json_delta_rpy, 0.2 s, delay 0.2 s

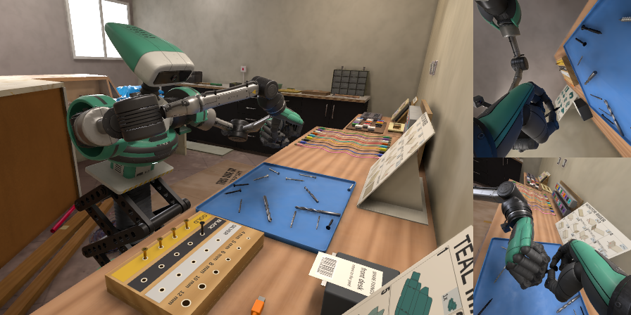R 558 122 185, -10 20 -98, 51 85 12, 0, tips 18 36 106, 19 52 108, 7 44 68, -10 41 61, -21 40 55. L 554 118 166, 79 -55 -27, 57 82 0, 0, tips 17 -38 107, 19 -54 108, 7 -44 68, -10 -41 60, -22 -40 55. Base. Camera 862 -737 426, -46 83 -32, 87 49 4

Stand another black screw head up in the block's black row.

{"left": {"grip": 0.02, "thumb": {"thumb_x": 0.0, "thumb_y": 2.7, "thumb_z": -0.1}, "index": {"index_x": 0.0, "index_y": -1.2, "index_z": 0.2}}}
